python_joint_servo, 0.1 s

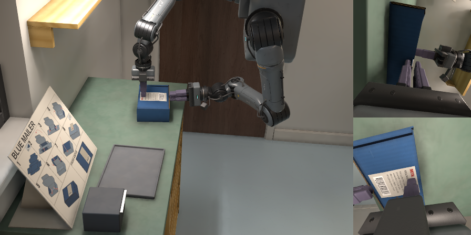R joints 95 4 -118 81 -63 9 72, 494 -8 78, 0 0 -100, 99 10 0, 0. L joints -16 -6 -61 91 68 11 -95, 371 -27 64, 99 14 -9, 9 1 100, 12. Torso joints 606. Base. Camera 223 1694 993, 6 -86 -51, -100 -9 3
right.servo_j([1.661, 0.067, -2.062, 1.413, -1.104, 0.165, 1.260])
right.gripper.move(0.000)
left.servo_j([-0.286, -0.103, -1.068, 1.593, 1.188, 0.196, -1.659])
left.gripper.move(0.012)
torso.move(0.606)
base.move(0.000, 0.000, 0.000)

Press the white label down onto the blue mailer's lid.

right.servo_j([1.656, 0.066, -2.064, 1.411, -1.100, 0.164, 1.258])
left.servo_j([-0.287, -0.102, -1.069, 1.595, 1.188, 0.196, -1.660])
